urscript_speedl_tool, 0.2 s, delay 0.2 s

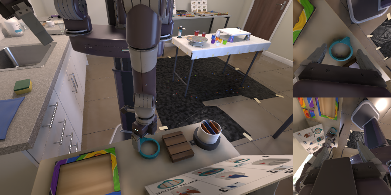R -297 137 441, 41 91 -5, -54 29 79, 94. L -3 514 363, 0 100 -1, 61 0 79, 94. Base. Camera 567, 1 63 78, 100 -1 0

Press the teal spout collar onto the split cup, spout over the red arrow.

speedl(in_tool([0.000, 0.000, 0.000, 0.00, 0.00, 0.00]), a=5) # right
rq_move(0) # right
speedl(in_tool([0.003, 0.000, 0.064, 0.00, 0.00, 0.00]), a=5) # left
rq_move(0) # left
set_base([0.000, 0.000, 0.00])
